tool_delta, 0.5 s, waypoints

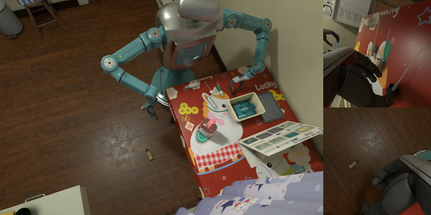R -11 1268 445, 39 69 -61, -43 72 54, 40, tips 15 19 124, 21 74 126, 4 74 126. L 581 1339 700, 2 91 -42, 100 0 5, 41, tips 15 -19 124, 21 -75 125, 4 -74 125. Base. Camera 2061, 3 93 38, 100 -3 0

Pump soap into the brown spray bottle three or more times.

R500500500500500500501t500500500i500501500m500500500 L500497538500500499501t500500500i500500500m500499501 B500500500
